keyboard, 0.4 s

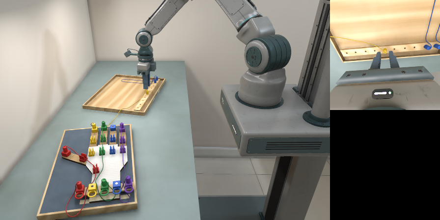R -91 505 1138, 0 100 1, 24 -1 97, 23. Base. Camera 569, 0 49 87, 100 1 0

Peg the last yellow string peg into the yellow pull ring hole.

> f5
